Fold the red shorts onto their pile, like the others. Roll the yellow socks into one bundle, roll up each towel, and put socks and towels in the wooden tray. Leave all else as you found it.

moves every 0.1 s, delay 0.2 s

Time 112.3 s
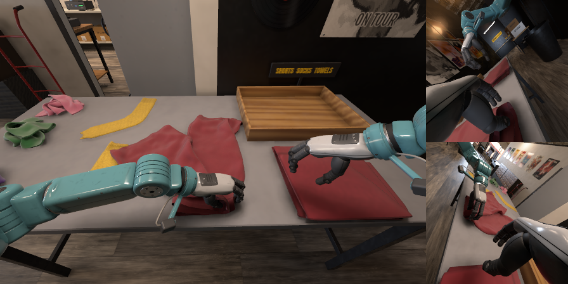C543 R556583313493600505418492557045t515517625i521576625m504577626e632541249 L510608308533594508408534478035t515478625i521428625m504428625e402577284 E500543

hold
R498500500t500495500i500505500m500505500 L500493501500499501500t500506500i500495500m500494500
R496500500i500506500 L499484501499497503500t500511500i500489500m500489500
R491500500t500495500 L497475501498495506500
R486500500m500502500 L493470501498494508500
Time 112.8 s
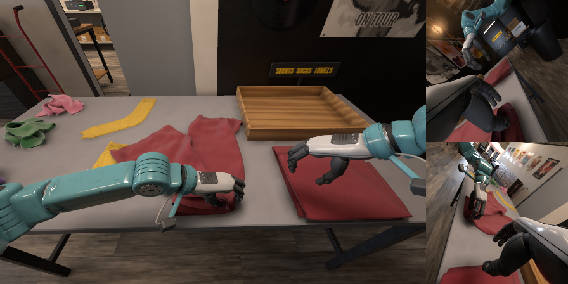C543 R555583313493600505418492557052t515514625i521580625m504580626e632541250 L510604308531595508408532476044t515483625i521424625m504423625e402575285 E500543

R483501500500499500500 L483472501497493509500
R480502499500498499500 L474478502497493509500
R480503498499498499500e493496518 L469485502497495508500e482477498
R481504498499498499500 L467489501497496507500
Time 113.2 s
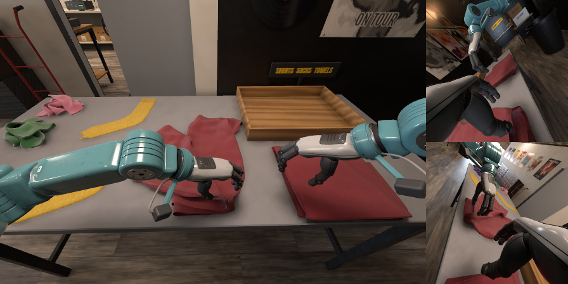C543 R548584313494600505417492556056t515511625i521582625m504582626e630541256 L502593308518598507408519466056t515488625i521418625m504418625e401567289 E500543

R480504498499497499500 L465493501497496506500
R478505498499497498500 L465495502497495505500
R474505498499498498500 L465498502497495505500
R471506498499498498500 L465499502498495505500
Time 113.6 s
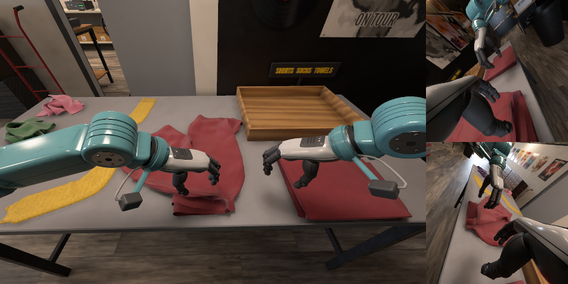C543 R541585312495600503415495553056t515511625i521582625m504582626e627540262 L489590309510599504409510460056t515489625i521418625m504418625e394561286 E500543

R469507498499498498500 L464500502498496505500
R469507498499498498500 L465500503498496505500
R474506498499499498500 L472500503498496503500
R480504499499499499500 L480500502499497502500
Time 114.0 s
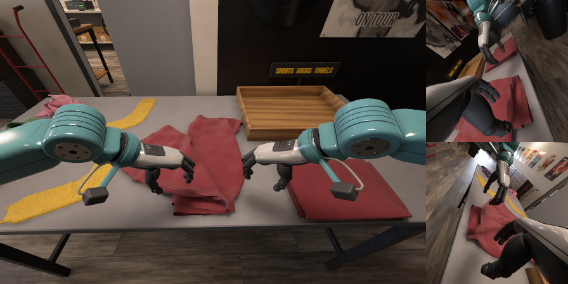C543 R526589311499600501414499550056t515511625i521582625m504582626e617540277 L471589310502600501412502453056t515489625i521418625m504418625e382556276 E500543

R489502499 L490500500
R497500500500500500500 L497500500
hold
hold
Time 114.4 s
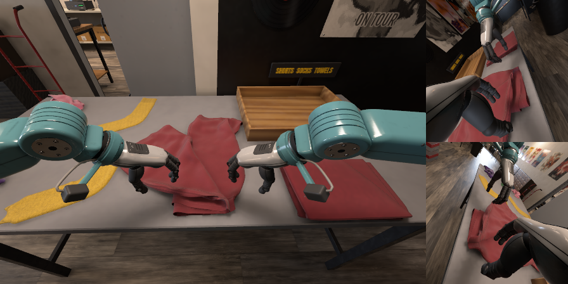C543 R521590310500600500413500550056t515511625i521582625m504582626e613540282 L466589310500600500413500450056t515489625i521418625m504418625e379555272 E500543

R497501499500497500500t500503500i500497500m500497500e497497502 L502501500500503500500t500496500i500503500m500503500
R493503498500493500500t500504500i500498500m500499500 L504503500500507500500t500493500i500505500m500505500
R489506498500490500500t500514498i500492499m500495499 L506506500499511500500i500505500m500505500
R486509497500487500500t500503500i500497500m500497500 L507509501500513500500t500499500i500501500m500501500
R486512497500486500500t500508499i500493500m500495500 L508512501500514500500t500494499i500504500m500502500
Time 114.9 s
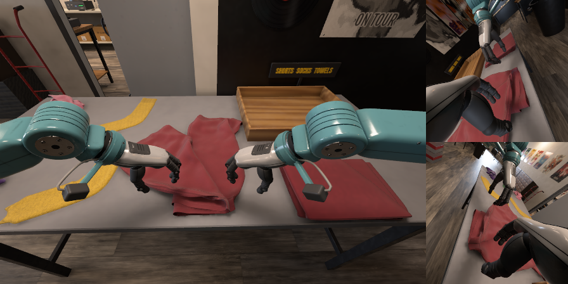C543 R519591310500600500410500544051t515514625i521580625m504581626e611540284 L467590310500600500410500457048t515484625i521421625m504421625e380556274 E500543

R487514496500485500500t500496500i500501500m500499500 L507514500500514500500t500499500i500502500m500502500
R489516497500485500500 L507517500500515500500t500496500i500503500
R490518497500486501500i500503500 L506519500500515500500t500502500i500501500e507506506
R491522498500487501500 L505521500500514500500
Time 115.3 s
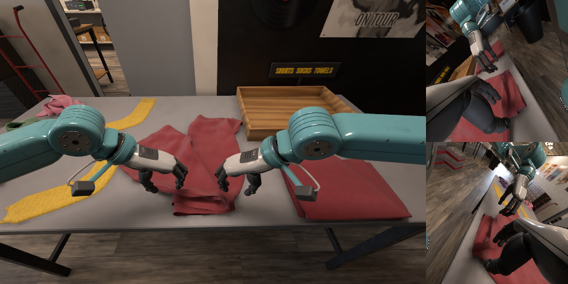C543 R513596308501600500403501523041t515520624i521575625m504576625e606544288 L470596310500600500403500476041t515480624i521425625m504424625e383559276 E500543

R493523498500487500500 L504522500500512500500t500502500
R496519498500490500500 L503519500500509500500i500499500
R498514499500494500500e496505502 L502514500500506500500
R499508500500497500500e497501502 L501508500500503500500
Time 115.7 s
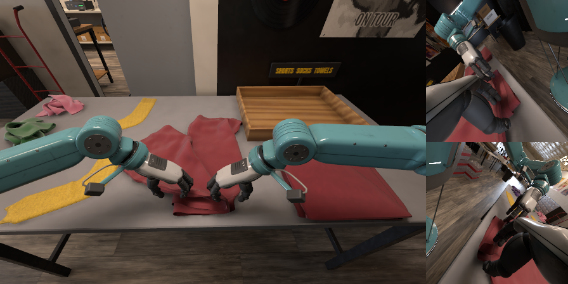C543 R510604307500600500400500506046t515517624i521577625m504577625e603548290 L472604310499600500400499494042t515482624i521425625m504424625e386562278 E500543

hold
hold
hold
hold
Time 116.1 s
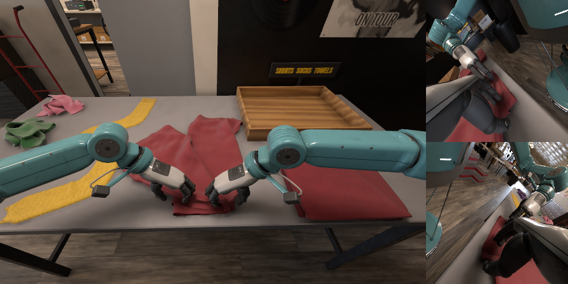C543 R509608307500600500400500500046t515517624i521577625m504577625e602550291 L473608310499600500400499500042t515482624i521424625m504425625e387564278 E500543

R500502500 L500502500
R500504500 L500504500
R500505500 L500505500
R500505500 L500505500
R500506500 L500505500
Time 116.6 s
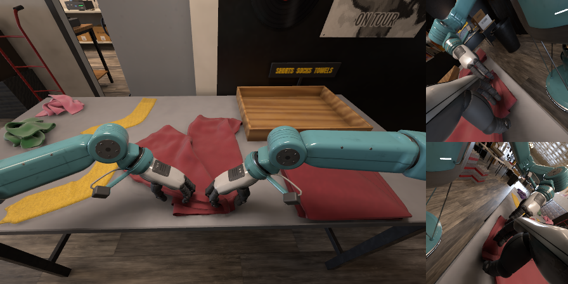C543 R509609307500600500400500500046t515517624i521577625m504577625e601550291 L473609310499600500400499500042t515482624i521424625m504425625e387564278 E500543

R501506500 L500505500
R501506500 L500506500
R500500500m500501501 L500499500
hold
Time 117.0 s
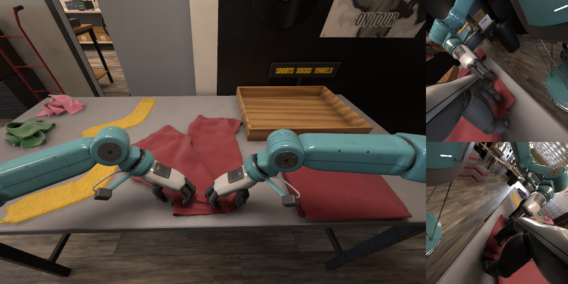C543 R509610307500600500400500500046t515517624i521577625m504576624e601551291 L473610310500600500400500500042t515482624i521424625m504425625e387565278 E500543

Rm500502501
R501501500m500502501 L500501500
hold
hold
Rm500502501
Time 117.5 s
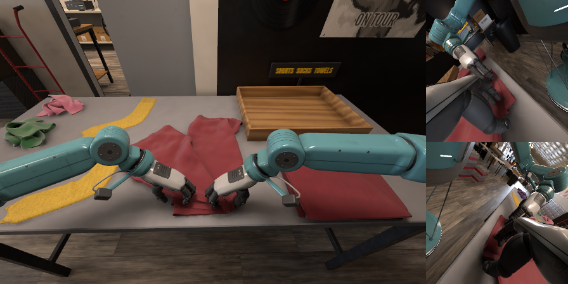C543 R509610307500600500400500500046t515516624i521578625m504577625e601551291 L473610310500600500400500500042t515482624i521425625m504425625e387565278 E500543

R501502500 L500502500m500499500
hold
R500503500 L500503500m500499501
hold
L500503501m500498501
R501503500
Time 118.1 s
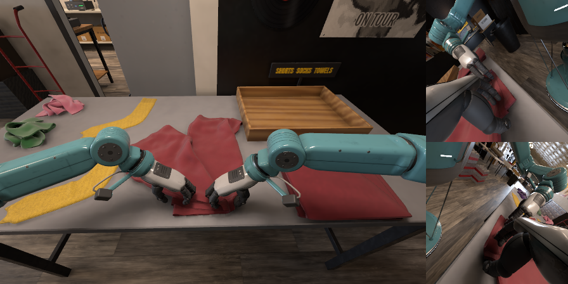C543 R509610307500600500400500500046t515516624i521578625m504577625e602551291 L473611310500600500400500500042t515482624i521425625m504425625e387565278 E500543

L499503500
Ri500499500
Lm499498501
Lm499498501
hold
Rm500503501
Rt500503500i500496500m500498500 Lt500497500i500503500m500502501
Rt500504500i500495500m500495500 Lt500495500i500504500m500504500
Rt500504500i500495500 Lt500495500i500504500m500504500
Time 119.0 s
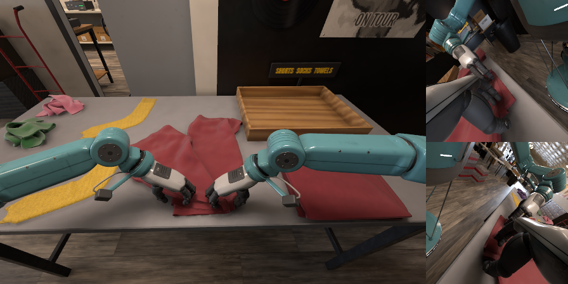C543 R509610307499600500400499500046t515516624i521577625m504577625e602551291 L473611310500600500400500500042t515482624i521425625m504425625e387565278 E500543

Rt500504500i500495500m500496500 Lt500496500i500505500m500505500
R501503500i500495500m500495500 Lt500496500i500505500
Rt500503500i500495500 Lt500496500i500505500m500504500
Rt500503500i500495500 Lt500496500i500505500m500499500
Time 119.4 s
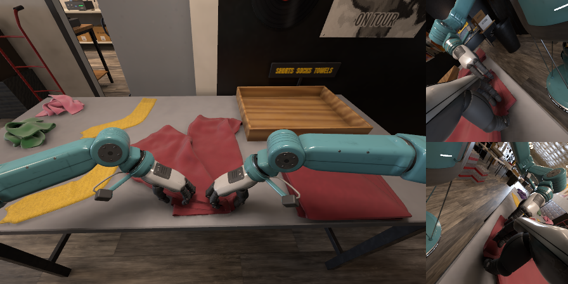C543 R509610307499600500400499500037t515521624i521572625m504574625e601551291 L473611310500600500400500500033t515477624i521429625m504428625e387565278 E500543

R502504500t500503500i500494500m500500501 Lt500496500i500505500
Rt500503500i500494500 Lt500496500i500505500
Rt500503500i500494499 Lt500496500i500506500
Rt499503500i500493499 Lt500496500i500507500m500499501
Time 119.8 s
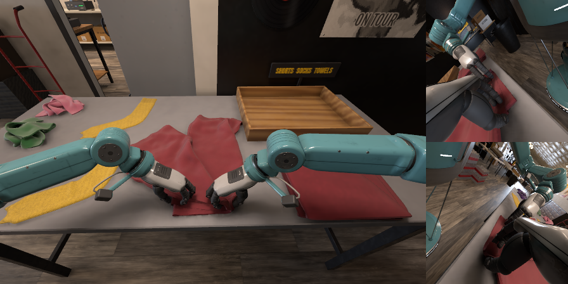C543 R509610307499600500400499500031t516524624i522567626m504572625e602551291 L473611310500600500400500500026t515472624i521434626m504428625e387565278 E500543

Rt499503500i499493499 Lt500496500i500508499
Rt500503500 Lt500496500i500509499
Rt500504500i500495500 Lt499496500i500508499
Ri500495500 Lt499496500i500507500
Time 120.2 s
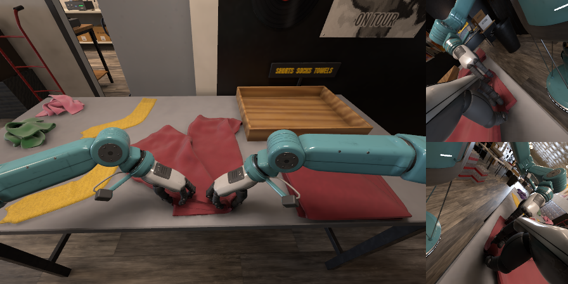C543 R509610307499600501400499500025t515527624i521561625m504573625e602551291 L473611310500600500400500500019t516467625i521440626m504427625e387565278 E500543

Rt500504500i500494500 L499504501t500495499i500507499
Rt500504500i500493499 Lt500494499i500509498
Rt500504500i500492499 L499503500i499505498
Rt500504500i500493499 Lt501498499i499505498
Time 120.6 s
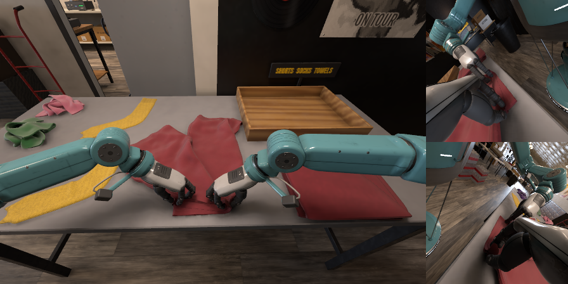C543 R509610307499600501400499500021t515530624i521558626m504573625e602551291 L473611311500600500400500500015t515465625i522444627m504427625e387565278 E500543

Rt500504500i499493499 Lt502486495i498511496m500505499
Rt500505500i499493498 Lt503475489i498518492m500509498
Rt500506500 Lt504469485i498522489m501511497
R501503500t500507499i500497499 L499503501
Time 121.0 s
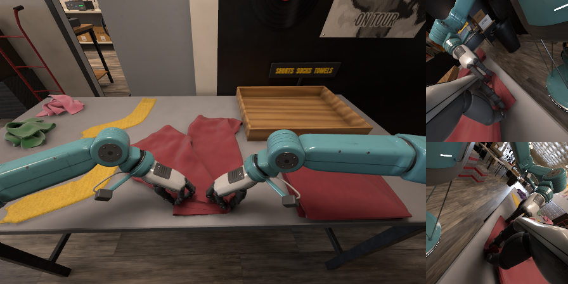C543 R509610307499600501400499500015t515533625i522553626m504573625e602551291 L473611310500600500400500500008t515462624i521449625m504428625e387565278 E500543

Rt501509497i499493498m500497499 Lt506476488
R501504500t503521492i498485494m500492498 L500502501i499513493
Rt504531486i497477489m500488497 L500503500t507487493m500503500
R502503500t504533484i497476488m501488497 Lt507486493
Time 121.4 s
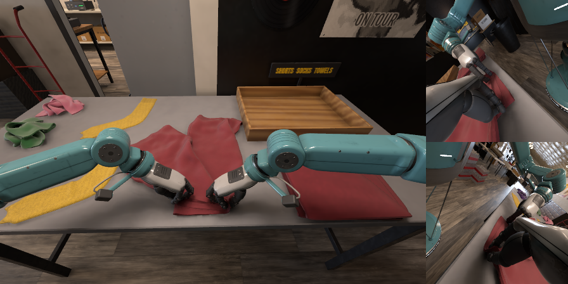C543 R509610307499600500400499500013t515535625i522552626m504573625e602551291 L473611310500600500400500500000t511447618i520458621m505437622e387566278 E500543

hold
R502504500 Lt507485492i499513493
L499503501m500503499
hold
